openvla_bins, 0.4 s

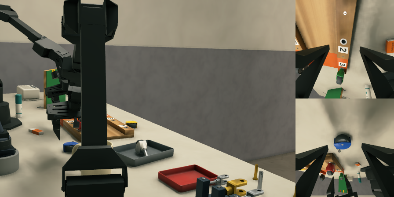R -231 109 1079, -23 79 57, -92 2 -39, 66. L -286 48 1322, 3 92 40, -87 22 -44, 60. Camera 1190, 5 -98 -18

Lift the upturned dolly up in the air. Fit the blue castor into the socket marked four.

127 138 143 128 128 128 255 129 155 140 128 128 128 231
